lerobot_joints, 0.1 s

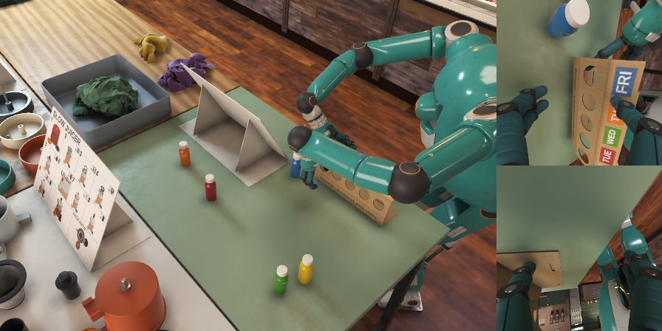R joints 92 23 -75 65 -63 87 -3, 399 64 24, -60 24 -76, -46 -88 10, 126, tips 0 -75 145, 12 74 147, -12 74 147. L joints 87 73 -70 90 -57 83 -95, 460 222 110, -33 -42 -85, -52 -67 53, 93, tips 0 56 146, 12 -55 147, -12 -54 147. Torso joints 430. Base. Camera 509 1200 1052, 13 -70 -70, -98 -19 1
{"right_j1.pos": 91.9, "right_j2.pos": 22.9, "right_j3.pos": -75.1, "right_j4.pos": 65.0, "right_j5.pos": -63.3, "right_j6.pos": 86.8, "right_j7.pos": -3.3, "right_grip.pos": 100, "right_thumb_x.pos": 0.0, "right_thumb_y.pos": -74.7, "right_thumb_z.pos": 145.5, "right_index_x.pos": 11.5, "right_index_y.pos": 73.7, "right_index_z.pos": 146.7, "right_middle_x.pos": -11.5, "right_middle_y.pos": 73.7, "right_middle_z.pos": 146.7, "left_j1.pos": 87.2, "left_j2.pos": 72.9, "left_j3.pos": -70.3, "left_j4.pos": 90.4, "left_j5.pos": -56.7, "left_j6.pos": 82.8, "left_j7.pos": -94.9, "left_grip.pos": 74, "left_thumb_x.pos": 0.0, "left_thumb_y.pos": 56.0, "left_thumb_z.pos": 145.9, "left_index_x.pos": 11.5, "left_index_y.pos": -54.7, "left_index_z.pos": 147.0, "left_middle_x.pos": -11.5, "left_middle_y.pos": -54.4, "left_middle_z.pos": 146.8, "t1.pos": 430.4, "forward.pos": 0.0, "left.pos": 0.0, "turn_left.pos": 0.0}

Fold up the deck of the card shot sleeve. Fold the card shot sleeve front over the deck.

{"right_j1.pos": 92.2, "right_j2.pos": 21.7, "right_j3.pos": -75.8, "right_j4.pos": 63.2, "right_j5.pos": -63.3, "right_j6.pos": 88.0, "right_j7.pos": -2.8, "right_grip.pos": 100, "right_thumb_x.pos": 0.0, "right_thumb_y.pos": -72.3, "right_thumb_z.pos": 146.4, "right_index_x.pos": 11.5, "right_index_y.pos": 73.6, "right_index_z.pos": 146.8, "right_middle_x.pos": -11.5, "right_middle_y.pos": 73.6, "right_middle_z.pos": 146.8, "left_j1.pos": 87.5, "left_j2.pos": 73.2, "left_j3.pos": -70.8, "left_j4.pos": 97.9, "left_j5.pos": -60.2, "left_j6.pos": 78.6, "left_j7.pos": -88.4, "left_grip.pos": 75, "left_thumb_x.pos": 0.0, "left_thumb_y.pos": 56.1, "left_thumb_z.pos": 145.9, "left_index_x.pos": 11.5, "left_index_y.pos": -55.1, "left_index_z.pos": 146.9, "left_middle_x.pos": -11.5, "left_middle_y.pos": -54.8, "left_middle_z.pos": 146.8, "t1.pos": 430.0, "forward.pos": 0.0, "left.pos": 0.0, "turn_left.pos": 0.0}
